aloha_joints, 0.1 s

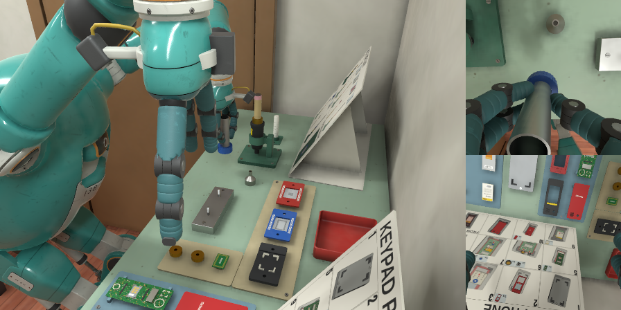R joints 165 35 98 53 52 111 30, 491 -490 357, 0 0 -100, 0 100 0, 126, tips 0 -75 146, 12 74 147, -12 74 147. L joints 145 56 -91 108 112 -86 152, 460 64 121, 3 7 -100, -31 -95 -8, 13, tips 0 13 145, 12 -17 146, -12 -17 146. Torso joints 294. Base. Camera 563 -793 552, -8 87 -49, 100 9 -1
[2.532, 0.970, -1.585, 1.891, 1.948, -1.508, 2.661, 0.10, 0.000, 0.013, 0.145, 0.012, -0.017, 0.146, -0.012, -0.017, 0.146, 2.884, 0.606, 1.711, 0.934, 0.900, 1.936, 0.519, 1.00, 0.000, -0.075, 0.146, 0.012, 0.074, 0.147, -0.012, 0.074, 0.147, 0.294, 0.000, 0.000, 0.000]

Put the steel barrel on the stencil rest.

[2.449, 0.954, -1.610, 1.944, 1.853, -1.427, 2.653, 0.00, 0.000, -0.011, 0.131, 0.012, 0.005, 0.136, -0.012, 0.004, 0.137, 2.884, 0.605, 1.711, 0.936, 0.900, 1.935, 0.518, 1.00, 0.000, -0.075, 0.146, 0.012, 0.074, 0.147, -0.012, 0.074, 0.147, 0.294, 0.000, 0.000, 0.000]
